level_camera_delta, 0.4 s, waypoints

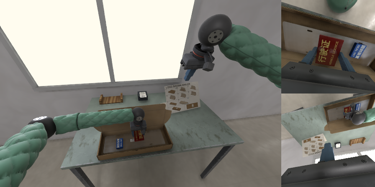R 226 210 455, -5 94 34, -99 1 -16, 0. L -17 682 474, 0 100 0, -99 0 -16, 70. Base. Camera 1649, 0 55 83, 100 0 0

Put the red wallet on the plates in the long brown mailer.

R500500500 L499574499500501500498 B500500500
